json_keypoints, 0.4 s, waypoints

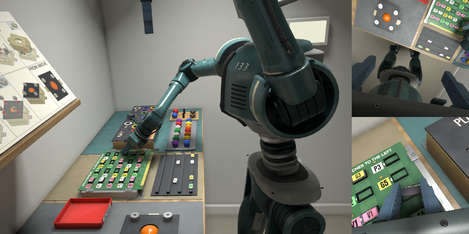R 511 -384 912, 63 -32 -70, -46 -89 0, 31. L 352 0 1438, 0 0 -100, 0 -100 0, 110. Base. Camera 339 830 1482, -5 -94 -34, -100 7 -7
{"right": {"points": [435.1, -345.6, 996.2, 522.5, -361.9, 911.7, 499.4, -406.8, 911.6]}, "left": {"points": [352.3, 0.1, 1558.2, 352.4, -65.1, 1438.3, 352.4, 64.9, 1438.1]}, "base": [0.0, 0.0, 0.000]}

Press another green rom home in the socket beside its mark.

{"right": {"points": [433.2, -343.3, 1010.1, 517.0, -366.9, 925.6, 501.2, -397.5, 925.6]}, "left": {"points": [352.8, -0.1, 1558.0, 352.9, -65.3, 1438.1, 352.9, 64.7, 1437.9]}, "base": [0.1, -0.1, 0.000]}
